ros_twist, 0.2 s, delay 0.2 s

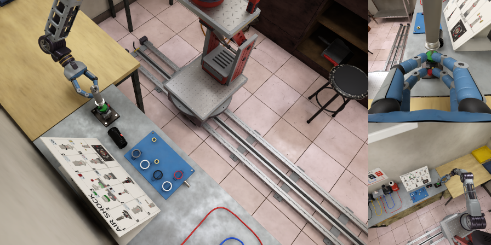R 722 -61 909, 0 85 -53, 100 -1 -1, 8, tips 18 -12 147, 18 12 147, -18 12 146, -18 -12 146. Base. Camera 917 601 1907, -34 -27 -90, -70 71 6

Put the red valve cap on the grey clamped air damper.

twist: {linear: {x: 0.000, y: 0.000, z: 0.000}, angular: {x: 0.00, y: 0.00, z: 0.00}}
gripper: {position: 0.008}
thumb: {thumb_x: 0.000, thumb_y: 0.000, thumb_z: 0.000}
index: {index_x: 0.000, index_y: 0.000, index_z: 0.000}
middle: {middle_x: 0.000, middle_y: 0.000, middle_z: 0.005}
ring: {ring_x: 0.000, ring_y: 0.000, ring_z: 0.000}
cmd_vel: {linear: {x: 0.000, y: 0.000}, angular: {z: 0.00}}
